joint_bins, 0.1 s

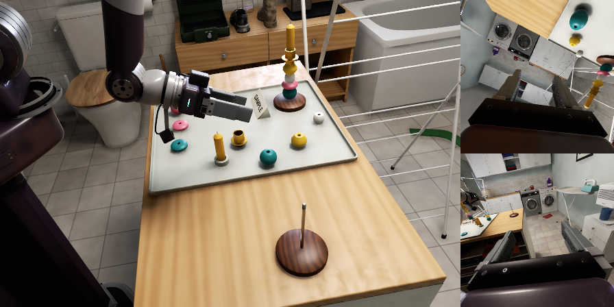R joints 86 60 26 121 -127 -69 158, 230 -238 182, 70 71 -7, 71 -70 2, 94. L joints 61 18 57 119 -13 -81 12, 285 496 199, 63 68 -39, -78 58 -25, 64. Torso joints 835. Base. Camera 693 110 565, -58 49 -65, 70 70 -10

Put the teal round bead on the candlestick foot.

128 128 128 128 128 128 128 255 123 130 119 126 142 149 139 174 128 128 128 128
